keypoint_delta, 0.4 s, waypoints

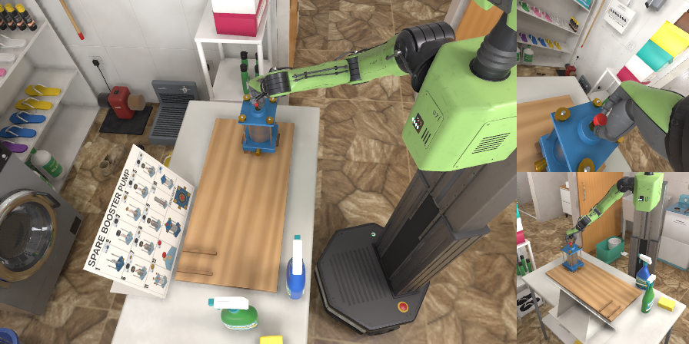R -63 929 894, -6 99 10, -45 -12 89, 12, tips 16 29 124, 16 66 125, 7 45 63, -11 43 55. Base. Camera 1169, -6 84 54, 100 7 0

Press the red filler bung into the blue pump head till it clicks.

R498509501497500510507502489t502514496i502486496m500500500r500500500 B500500500
